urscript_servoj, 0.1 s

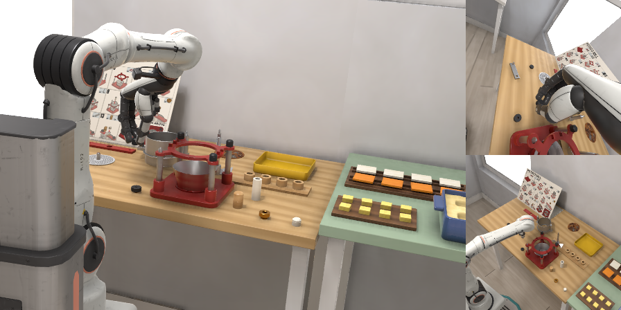R joints 15 -5 102 14 83 -100, 537 17 145, 3 2 -100, 61 79 3, 7, tips 22 51 176, 35 81 178, 9 78 177, -14 61 80, -31 59 72. Torso joints 285. Base. Camera -944 -441 596, 95 13 -30, 16 -98 8
servoj([0.2590, -0.0931, 1.7794, 0.2413, 1.4508, -1.7501])
rq_move(242)
set_thumb([0.022, 0.051, 0.176])
set_index([0.035, 0.081, 0.178])
set_middle([0.009, 0.078, 0.177])
set_ring([-0.014, 0.061, 0.080])
set_little([-0.031, 0.059, 0.072])
set_torso([0.285])
set_base([0.000, 0.000, 0.0000])

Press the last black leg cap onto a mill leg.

servoj([0.3382, -0.0346, 1.6841, 0.1535, 1.6855, -1.9933])
rq_move(255)
set_thumb([0.025, 0.082, 0.163])
set_index([0.030, 0.064, 0.172])
set_middle([0.008, 0.064, 0.170])
set_ring([-0.014, 0.060, 0.080])
